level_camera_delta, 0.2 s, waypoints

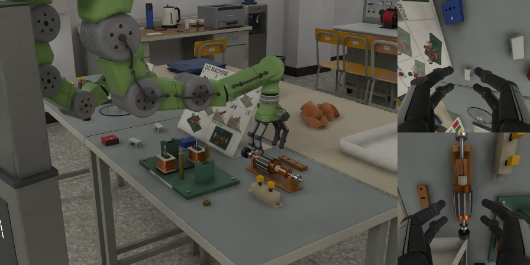R 216 581 1464, 0 100 0, -85 -1 -53, 67, tips 18 -41 146, 18 42 146, -18 42 146, -18 -42 146. L -182 539 1837, 26 90 35, -88 37 -31, 38, tips 18 27 146, 18 -27 147, -18 -27 147, -18 27 147. Base. Camera 1488, -1 34 94, 100 2 0

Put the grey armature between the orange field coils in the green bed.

R500511501500500500501t500500500i500500500m500500500r500500500 L500500500t500500500i500500499m500500499r500500499 B500500500
